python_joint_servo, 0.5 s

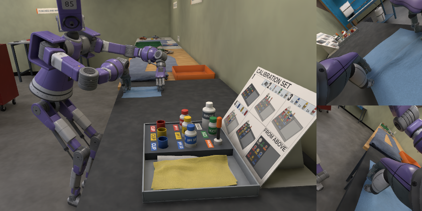R joints 96 21 -82 109 83 -61 -23, 360 104 19, 0 0 -100, -26 96 0, 26, tips 15 34 124, 21 75 125, 4 75 125, -13 76 122. L joints 95 49 -69 78 104 -65 -55, 568 202 18, 0 0 -100, -26 97 0, 27, tips 15 -34 124, 21 -76 125, 4 -76 126, -13 -76 122. Torso joints 388. Base. Camera 1026 -1269 480, -28 89 -36, 96 29 -3
right.servo_j([1.680, 0.365, -1.438, 1.902, 1.442, -1.069, -0.394])
right.gripper.move(0.026)
right.move_thumb(0.015, 0.034, 0.124)
right.move_index(0.021, 0.075, 0.125)
right.move_middle(0.004, 0.075, 0.125)
right.move_ring(-0.013, 0.076, 0.122)
left.servo_j([1.664, 0.850, -1.207, 1.360, 1.811, -1.141, -0.966])
left.gripper.move(0.027)
left.move_thumb(0.015, -0.034, 0.124)
left.move_index(0.021, -0.076, 0.125)
left.move_middle(0.004, -0.076, 0.126)
left.move_ring(-0.013, -0.076, 0.122)
torso.move(0.388)
base.move(0.000, 0.000, 0.000)

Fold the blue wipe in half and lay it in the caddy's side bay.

right.servo_j([1.682, 0.355, -1.437, 1.891, 1.452, -1.074, -0.409])
right.gripper.move(0.029)
right.move_thumb(0.015, 0.026, 0.124)
right.move_index(0.021, 0.070, 0.125)
right.move_middle(0.004, 0.070, 0.125)
right.move_ring(-0.013, 0.070, 0.122)
left.servo_j([1.667, 0.850, -1.208, 1.369, 1.801, -1.133, -0.940])
left.gripper.move(0.029)
left.move_thumb(0.015, -0.026, 0.124)
left.move_index(0.021, -0.071, 0.125)
left.move_middle(0.004, -0.071, 0.126)
left.move_ring(-0.013, -0.071, 0.122)
